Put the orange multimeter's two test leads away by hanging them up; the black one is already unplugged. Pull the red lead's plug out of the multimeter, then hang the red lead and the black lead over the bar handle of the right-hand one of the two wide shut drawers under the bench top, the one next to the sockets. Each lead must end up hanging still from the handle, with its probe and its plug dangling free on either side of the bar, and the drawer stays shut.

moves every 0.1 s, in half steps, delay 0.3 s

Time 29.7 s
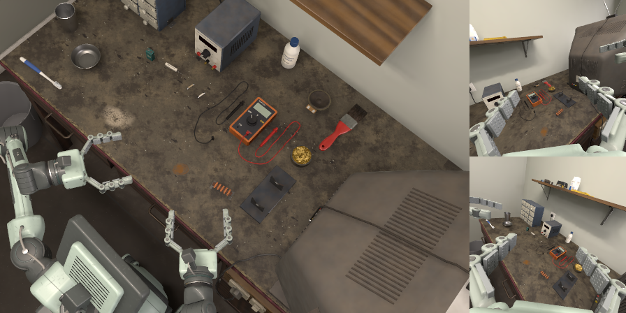C569 R497809333498518598600493504116e550862250 L450815370595507529530491405116e357870402

hold
R501504504499502501500 L503504503
R504510510496504501500 L508510509500500497500
R508520523493506501500 L521520519497498494500
R513532537487510504500 L533530532497496491500
R520546553484514507500 L544544543497496489500
R521558566481518507500 L554554554496496487500
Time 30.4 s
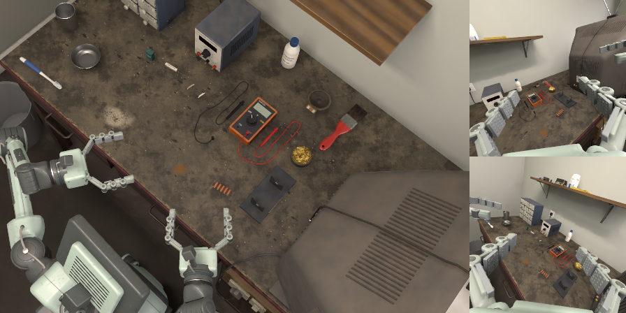C569 R497811335499520598600494502116e550861250 L452817371595506530530490405116e356872402

R525564573479520507500 L560558556496496484500
R527564574477520508500 L561560558498496483500
R527564574480520508500 L561560558499498484500e517580489
R527564574481520507460 L560558559497498486500e521582488
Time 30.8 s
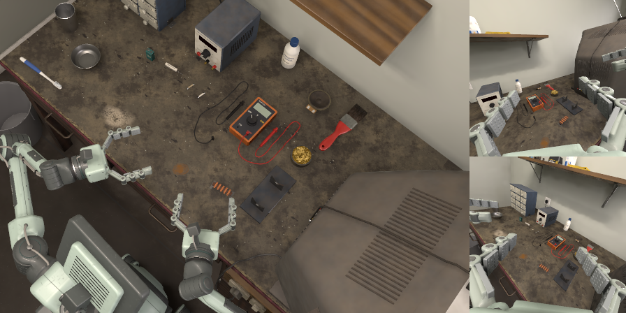C569 R502822348509533594600498491116e549860256 L462827381595499532532485406116e355883401

R527564574481518507460 L561560561497500486500e522580482
R527562574483516505460 L561558561499502484500e523578478
R527562574486514505500 L559560562502506484500e523572475
R527562574486514505460 L559558562503508486500
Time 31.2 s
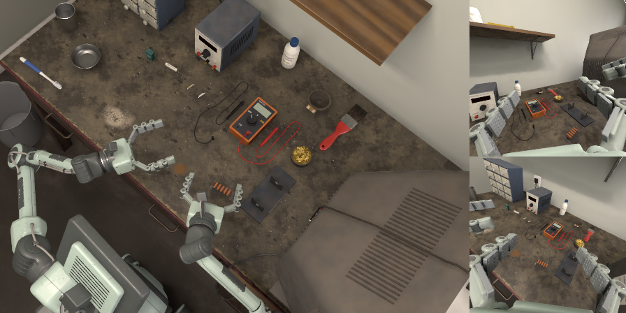C569 R508836364520548586597502476116e547860268 L476840394593488534531480407116e358900399

R527560577489512505460 L558558563505510487500
R527560577491510503460 L558556563507512487500
R528560576493508501462 L557554562510518490500
R527558574496506501500 L557552559513522493500
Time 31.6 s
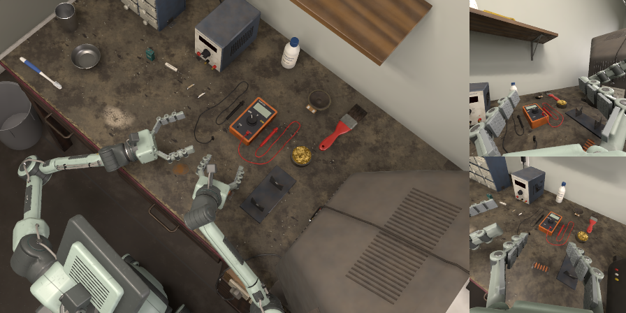C569 R514849380526559577594503466076e544861279 L490853407593478529524478405116e363915394

R528556573499506501500 L548544559516522496500
R528556570499504501500 L536534555518522499500e510396540
R528556567496504501500 L526526547520524503500e521402533
R533560566494506500500 L522522537521524510500
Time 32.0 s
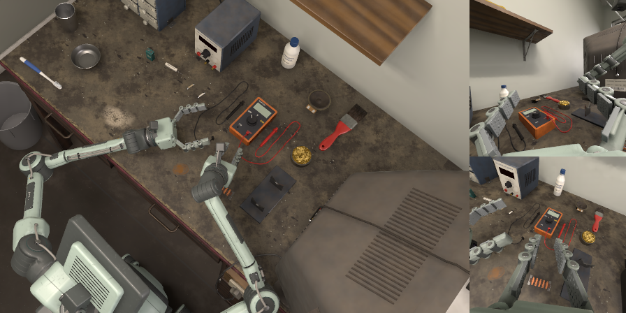C569 R520862397530563572592502460030e541865289 L503865420594470513508485401116e365911396

R531560562493508501500 L518518530521522516500
R527554552491510503500 L514512523521520519500
R520542539493510501500 L511510517521518522460
R514528526496506501500 L508510511521514524460
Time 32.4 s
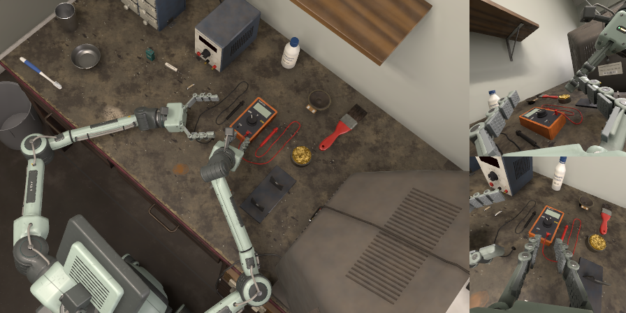C569 R527876412532567567590501456030e536870297 L509871429596472490490501400116e370892403

R508516514499504501500 L508510506519512529460
L508508503516508531500
R501502501500500500500 L508508503515504533460
L508510500512500533460
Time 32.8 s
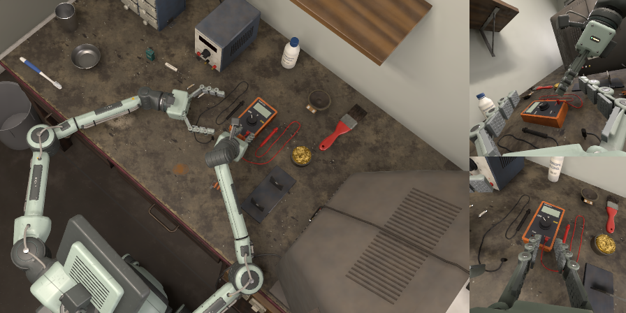C569 R531884419535571561587500450030e531871304 L511874432596491475476513404116e377878406

L508512500508496534460
L510512499505494534460e519430488
L510512499505490534460
L511514497502488534460
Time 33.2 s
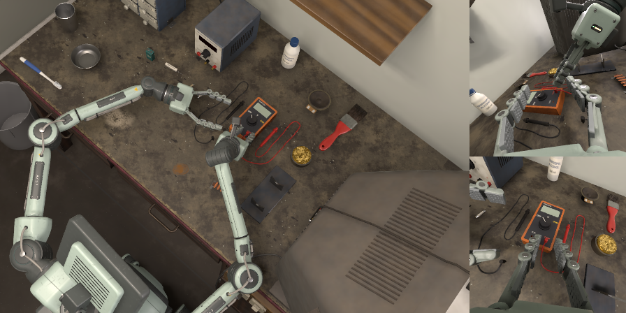C569 R531884420535571561587500450030e530871305 L513876432595517472470516406076e382866405

L513518499499488534460
L514518497498486532463
L514516497499484531500
L514516500498482530500
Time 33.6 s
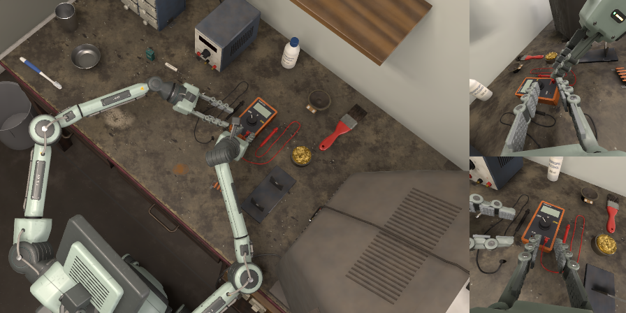C569 R531884420535571561587500450030e530871305 L515879432590539479472512405037e386851402

L514516500497482528500e541472480
L513516499495484524500e537486487
L510512499495488518500e530492491
L507508499498492513500e521496493
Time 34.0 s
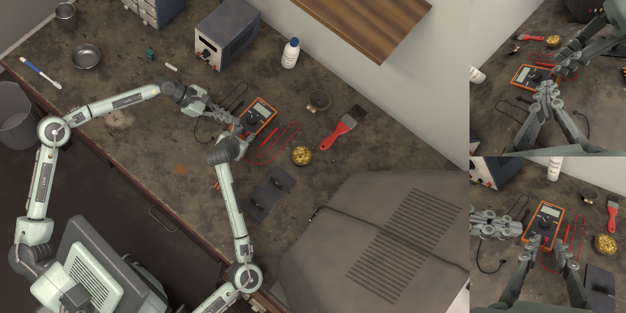C569 R531884420535571561587500450030e530871305 L518883432578561489483504402000e395840397

L504506499498494507500e511500497
R500500500 L503502500500498503500
hold
hold
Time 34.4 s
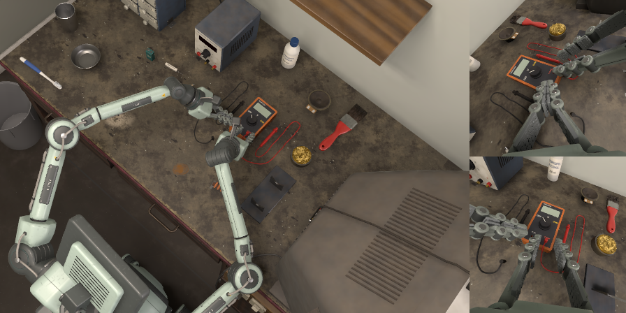C569 R531884420535571561587500450030e530871305 L520886432571570494491500400000e402838395

hold
R501508504 L500504500
R504516510 L500508500500498500500e496508504
R507526516500498500500 L503514500e496514507
R507530519 L504516499e498514507
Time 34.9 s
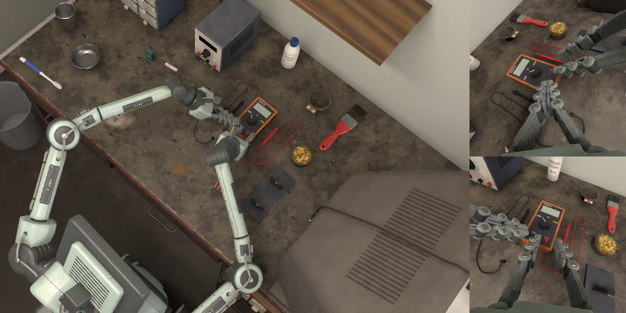C569 R531884420535571561587500450030e530871305 L520886432570571494491500400000e403838394

R507528516500498500500 L504512499500498500500
R504520513 L501508499
R501510507
hold
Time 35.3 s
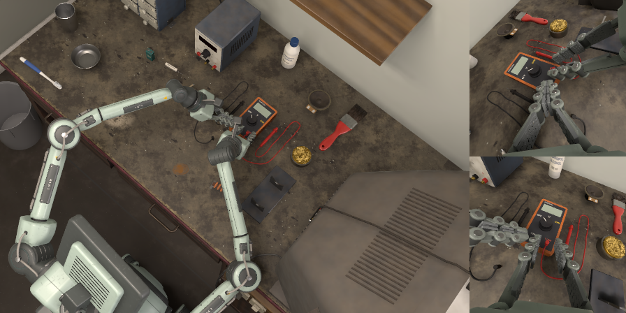C569 R533890423535571561587500451030e529873306 L521889431570571495492500400000e402840396

hold
R501498499500500500470
hold
hold
R500500500
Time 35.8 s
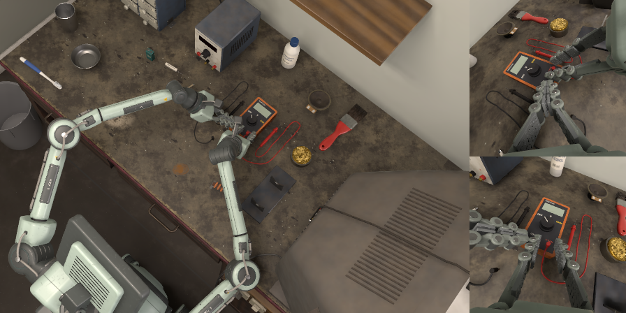C569 R533892424534571562587500451030e528874307 L521889431570571495493500400000e402841396

hold
hold
hold
hold
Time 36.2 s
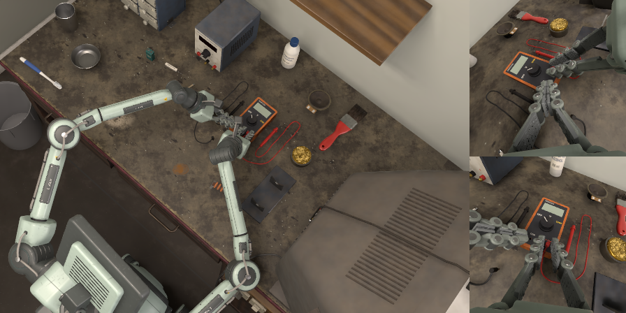C569 R533892424534571562587500451009e529874307 L521889431570571495493500400000e402841396

L503500500
L508504500
L513508499
L520512498
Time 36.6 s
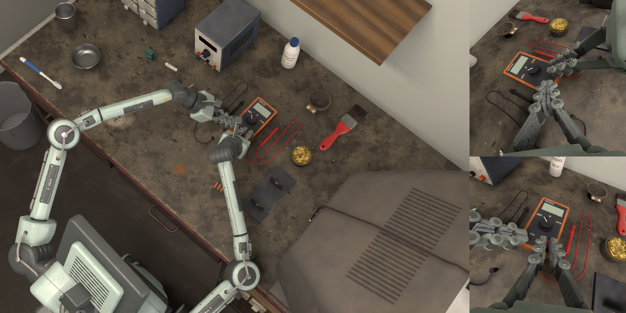C569 R533892424534571562587500451008e529874307 L521889431570571495493500400000e402841396

L526516498
L518520499
L508522500
L503520500
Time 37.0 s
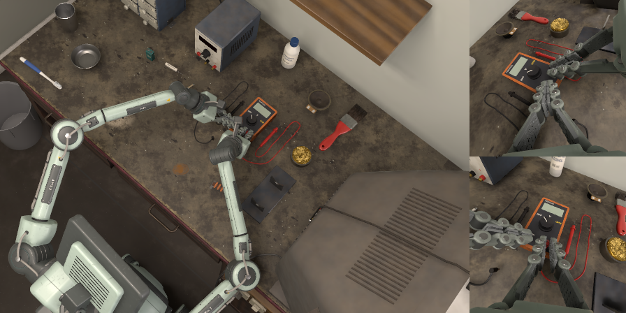C569 R533892424534571562587500451008e529874307 L524891431570571495493500400000e405842396

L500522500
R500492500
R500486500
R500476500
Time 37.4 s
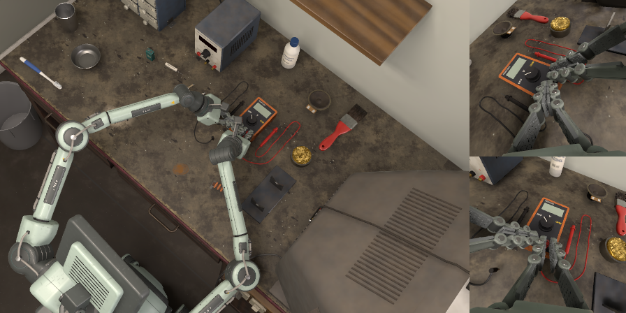C569 R533892424535571562587500451008e529874307 L526894431571570495493500400000e407844396

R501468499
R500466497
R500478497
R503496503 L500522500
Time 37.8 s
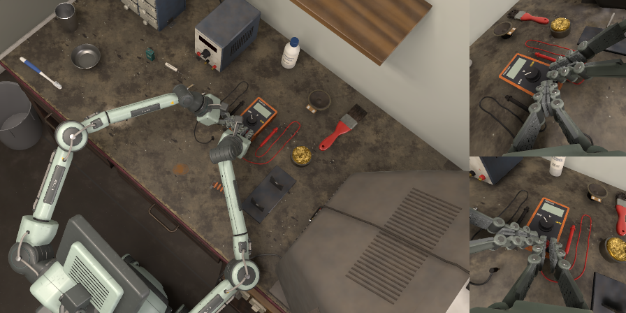C569 R534892424534571561587500451008e528874307 L526894431572570495493500400000e407844396

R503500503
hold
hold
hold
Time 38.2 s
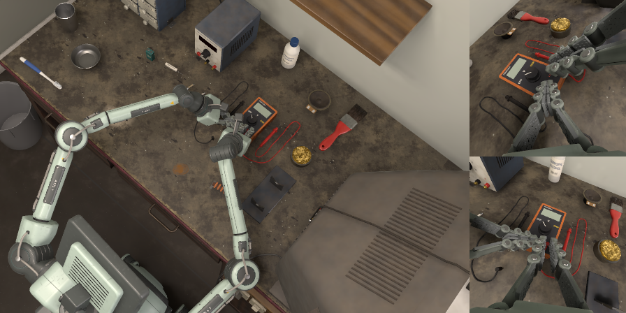C569 R533886424534571562587500451009e528871307 L526894431572570496493500400000e407844396

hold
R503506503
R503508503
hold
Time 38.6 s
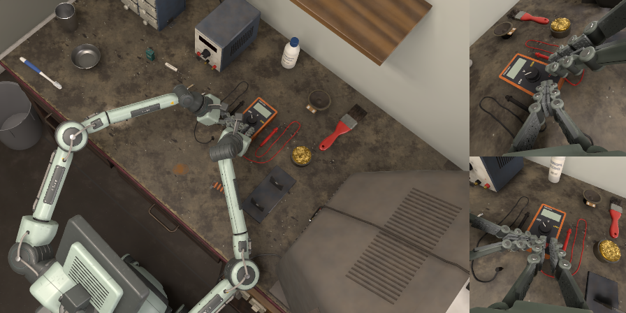C569 R533886424534571562587500452009e528871308 L526894431572570495493500400000e407844396

hold
hold
hold
L501504501500500500500
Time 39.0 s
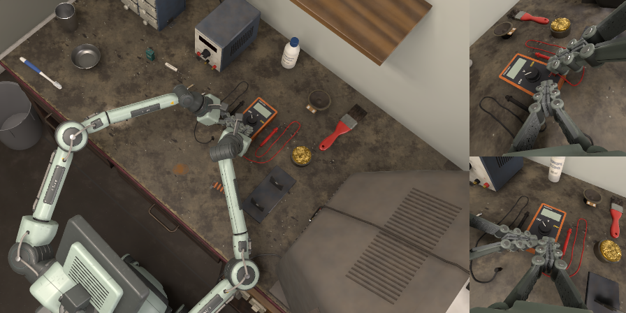C569 R534886424534571562587500451000e528871308 L526894431572570495493500400000e407844396

hold
hold
hold
hold
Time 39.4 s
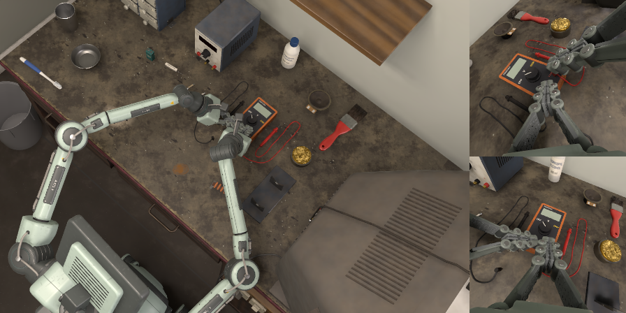C569 R534886424534571562587500451000e528871308 L526894431572570495493500400000e407844396

hold
hold
hold
hold
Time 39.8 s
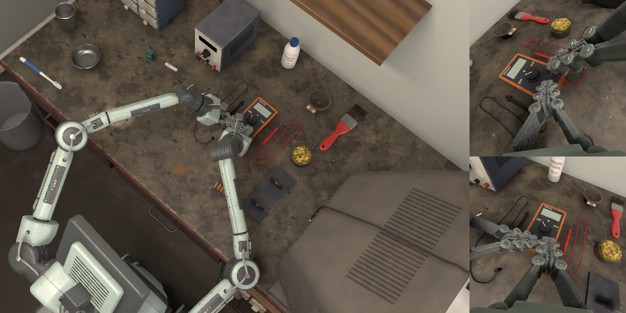C569 R534886424534571562587500451000e528871308 L526894431572569495493500400000e407844396

hold
hold
hold
hold
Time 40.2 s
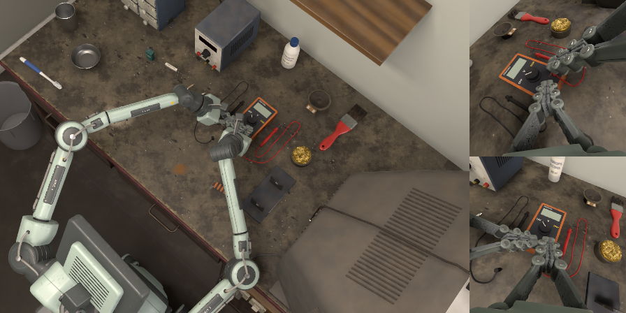C569 R534886424534571562587500451000e528871308 L526894431572569495493500400000e407844396

hold
hold
hold
hold
